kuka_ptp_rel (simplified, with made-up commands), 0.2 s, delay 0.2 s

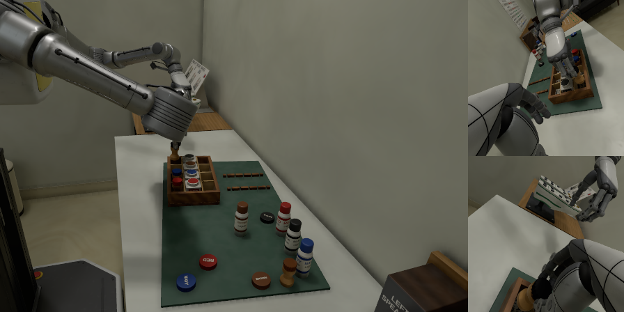R joints 60 32 -86 109 44 -44 28, 515 84 132, 0 0 -100, 29 96 0, 23, tips 15 31 134, 26 71 135, 6 67 135, -11 46 60. L joints 24 56 -19 110 84 -75 -34, 573 310 211, 0 0 -100, -34 94 0, 60, tips 12 -13 134, 26 -89 136, 7 -89 135, -11 -44 71. Torso joints 820. Base. Camera 310 -1050 636, 33 84 -43, 94 -34 7

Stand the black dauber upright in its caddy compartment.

R: PTP_REL {A1 -0.02, A2 0.15, A3 0.00, A4 0.08, A5 0.04, A6 0.05, A7 -0.07}
R: GRIP(7.7)
L: GRIP(59.8)
